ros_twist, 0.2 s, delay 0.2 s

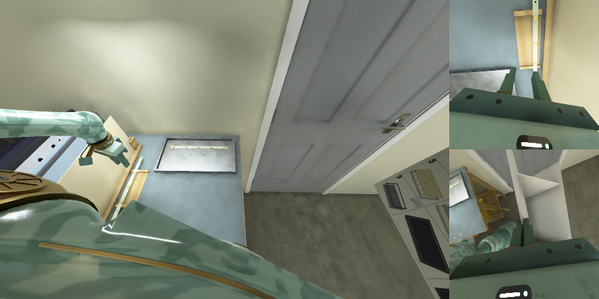R 324 -463 457, 39 19 -90, 26 -96 -9, 3. L 248 547 168, 0 2 -100, -6 100 2, 33. Base. Head 22 51. Camera 87 28 680, 58 24 -78, 37 -93 0

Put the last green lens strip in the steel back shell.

right_twist: {linear: {x: 0.000, y: 0.000, z: 0.000}, angular: {x: 0.00, y: 0.00, z: 0.00}}
right_gripper: {position: 0.000}
left_twist: {linear: {x: -0.078, y: 0.050, z: -0.147}, angular: {x: -0.04, y: -0.01, z: 0.55}}
left_gripper: {position: 0.033}
cmd_vel: {linear: {x: 0.000, y: 0.000}, angular: {z: 0.00}}
head: {pan: 0.00, tilt: 0.00}
